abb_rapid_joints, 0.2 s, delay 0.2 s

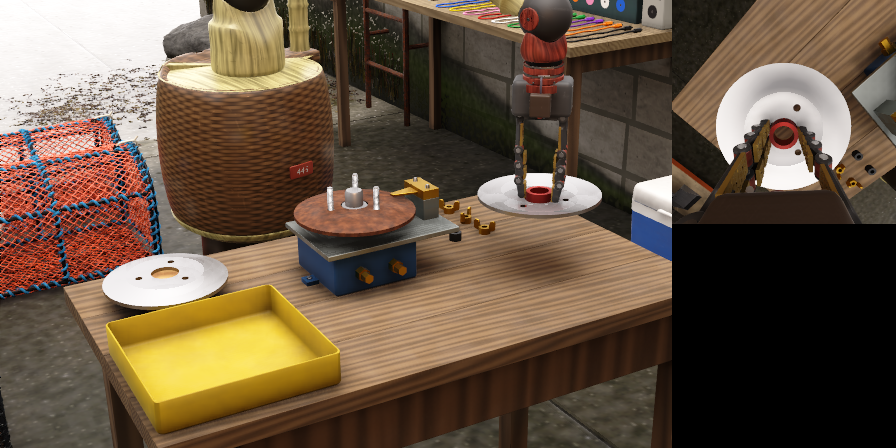R joints 0 54 16 46 0 64 56, 836 2 139, 0 0 -100, -83 -56 0, 41. Torso joints 263. Base. Camera 1846 -1271 727, -71 59 -37, 65 76 -4
MoveAbsJ [-0.1,53.8,15.5,46.4,-0.2,63.6,56.3], vmax, fine, tool0;
g_MoveTo 40.9;
Set_torso [262.9];
Set_base [0.0,0.0,0.0];

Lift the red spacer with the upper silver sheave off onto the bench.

MoveAbsJ [-0.1,59.2,17.2,44.8,-0.2,58.2,54.3], vmax, fine, tool0;
g_MoveTo 31.9;
Set_base [0.0,0.1,0.0];
